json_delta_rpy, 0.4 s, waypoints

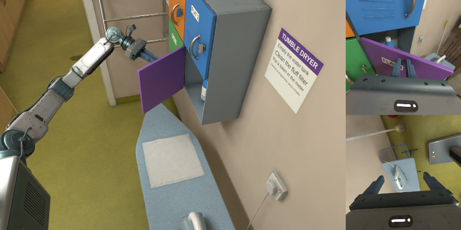R 444 -383 1277, 26 19 -95, -96 19 -22, 110. L 622 607 1382, 73 -57 -37, -61 -79 0, 14. Camera 458 -333 2043, 18 65 -74, 97 -25 1

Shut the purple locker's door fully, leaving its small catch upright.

{"right": {"position": {"x": 0.5, "y": 0.4, "z": -0.1}, "rotation": {"roll": 0.0, "pitch": -0.1, "yaw": 0.0}}, "left": {"position": {"x": 52.2, "y": -70.0, "z": 0.6}, "rotation": {"roll": -1.5, "pitch": -2.1, "yaw": 3.7}}}
